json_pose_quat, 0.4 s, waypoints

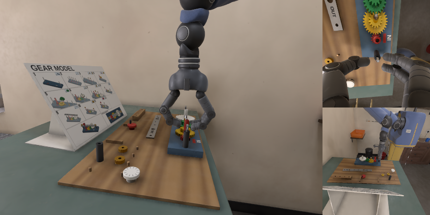R 475 -500 101, -6 -2 -100, -98 18 5, 29, tips 0 -27 158, 15 25 160, -15 25 160. Base. Camera 543 -32 272, 3 -97 -24, -100 -4 6
{"arm": {"position": [0.475, -0.500, 0.101], "rotation": [0.028, 0.638, -0.769, -0.011], "gripper": 0.029, "thumb": [0.000, -0.027, 0.158], "index": [0.015, 0.025, 0.160], "middle": [-0.015, 0.025, 0.160]}, "base": [0.000, 0.000, 0.000]}

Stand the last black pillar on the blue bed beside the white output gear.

{"arm": {"position": [0.524, -0.485, 0.128], "rotation": [0.022, 0.488, -0.872, -0.008], "gripper": 0.030}}
